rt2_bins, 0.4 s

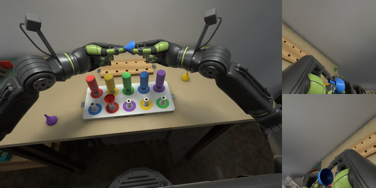R 452 -27 241, 2 100 2, 94 -1 -34, 21, tips 15 20 124, 15 70 125, 7 44 70, -10 40 62, -21 40 55. L 452 15 242, 4 -100 -2, -94 -4 35, 0, tips 15 -36 124, 16 -54 125, 7 -45 63, -11 -43 56, -22 -42 51. Base. Camera 96 -8 486, 60 -6 -80, -10 -99 0

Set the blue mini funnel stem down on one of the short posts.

0 127 126 125 119 124 133 238 128 128 128 128 128 128 128 128 125 128 128 126 127 128 127 127 144 125 130 126 125 246 127 138 130 127 119 130 128 128 128 128 128 128 128 128 128 128 128 128
